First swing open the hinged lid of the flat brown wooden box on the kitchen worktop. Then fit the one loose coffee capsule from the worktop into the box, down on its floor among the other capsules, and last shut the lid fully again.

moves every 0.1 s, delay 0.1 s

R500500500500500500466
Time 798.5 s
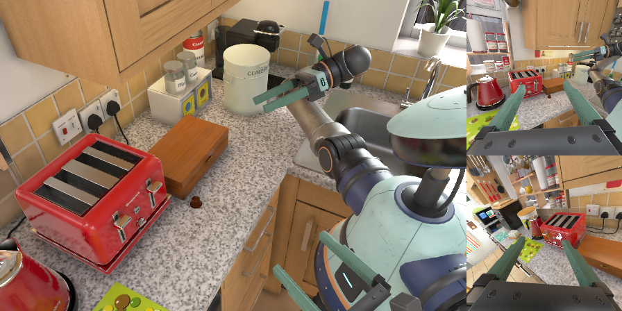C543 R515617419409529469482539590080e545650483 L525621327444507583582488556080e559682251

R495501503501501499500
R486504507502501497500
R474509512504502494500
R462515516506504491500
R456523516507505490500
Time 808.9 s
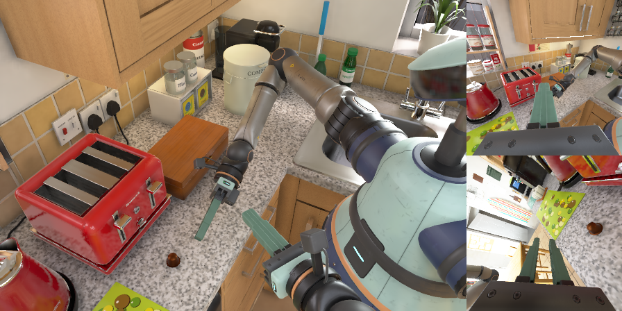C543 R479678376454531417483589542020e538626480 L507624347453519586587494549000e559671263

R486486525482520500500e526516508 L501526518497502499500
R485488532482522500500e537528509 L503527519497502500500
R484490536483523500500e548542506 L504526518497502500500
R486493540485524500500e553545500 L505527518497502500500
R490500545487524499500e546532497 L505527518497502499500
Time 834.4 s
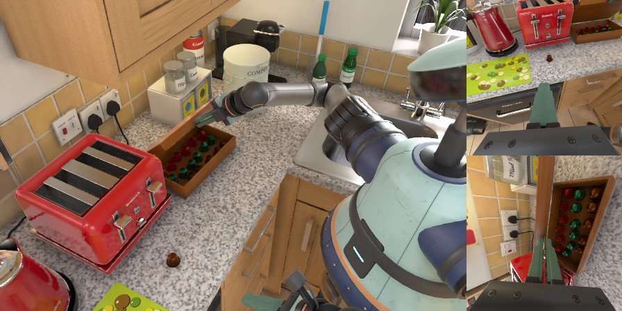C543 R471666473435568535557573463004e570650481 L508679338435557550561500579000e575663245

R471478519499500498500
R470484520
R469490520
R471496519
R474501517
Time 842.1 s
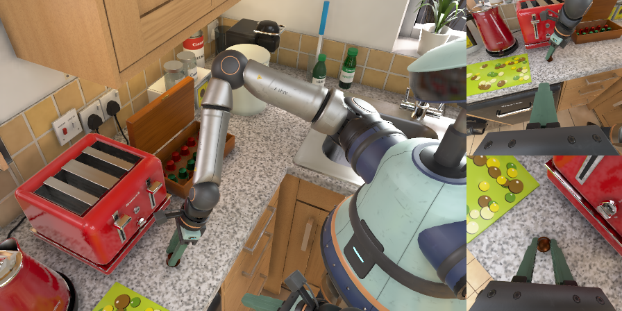C543 R460710380459591489473500596026e499604434 L508679338435557550561500579000e574663245

R502482500500501500500
R504471506500506500500
R507466514500511500500e514482518
R510470526500514500500e517487528
R513479538500516500500e520492533
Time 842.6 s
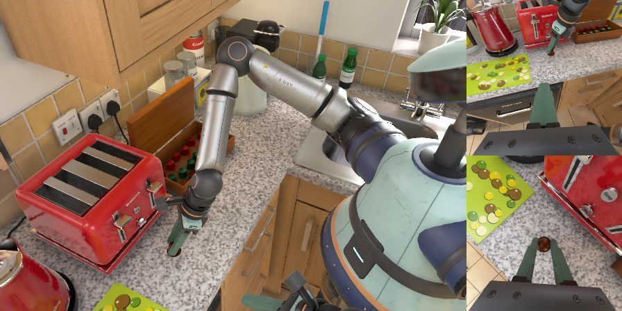C543 R463696383458591493484500599026e505596441 L508679338435557550561500579000e574663245

R514487545500516500500e522497536
R514492546500516500500e523502536
R513493548500516500500e526505536
R510494548501516500500e528511537
R506496548501516500500e529520537
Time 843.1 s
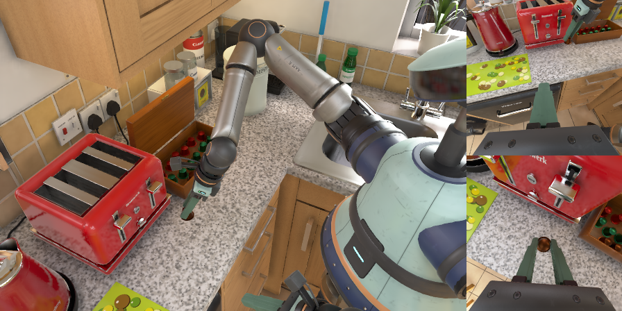C543 R470690408458591505514501599026e519598462 L508679338435557550561500579000e575663245

R503497550501516499500e532525537
R499498549500516500500
R495500548501516500500
R491503546501516500500
R489505542501514500500
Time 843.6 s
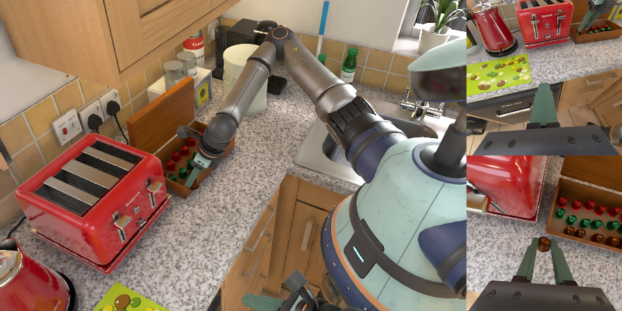C543 R470689434462591517543500590026e535613478 L508679338435557550561500579000e575663245

R488509530501510500500
R488510516501505500500
R492507506501502500500
R497502501
hold
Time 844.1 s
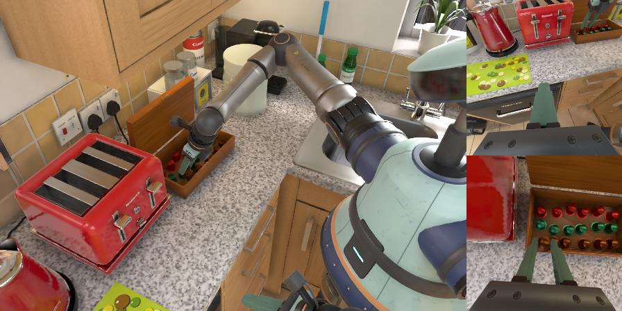C543 R465694445465591523554500584026e534613477 L508679338435557550561500579000e575663245

hold
hold
hold
R495503500
R490508500
R491513499500499500500
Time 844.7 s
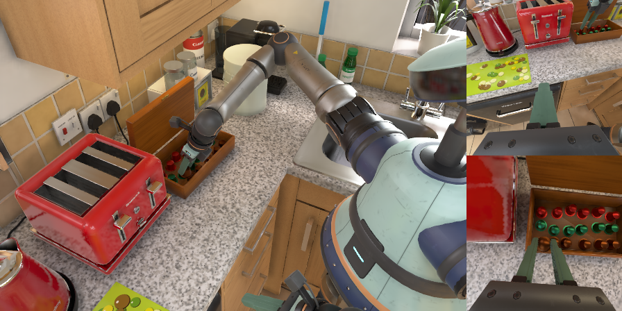C543 R463694446465591523554500584026e531610475 L508679338435557550561500579000e575663245

R494517499
R497519500
R499519500
R500517499
R500515500
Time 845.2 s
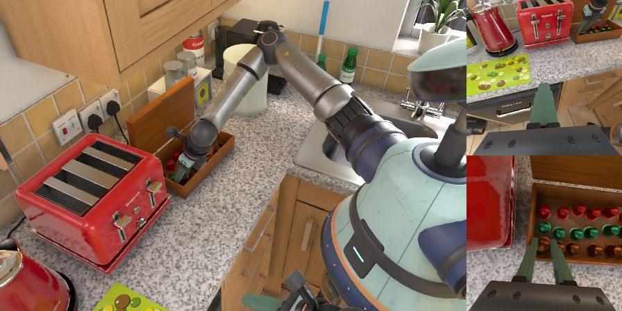C543 R461704445465591523553500585026e525609471 L508679338435557550561500579000e575663245

R500511501
R500509500
hold
hold
hold
